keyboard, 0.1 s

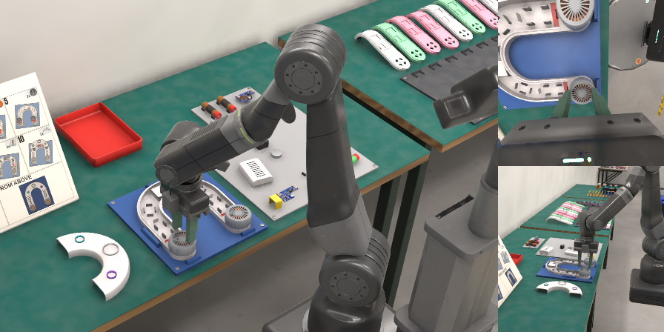R -68 1197 1275, 0 100 0, 62 0 -79, 39. Base. Camera 1259, 4 62 78, 100 -6 0

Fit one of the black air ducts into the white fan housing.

> d10 r4 w20 q4
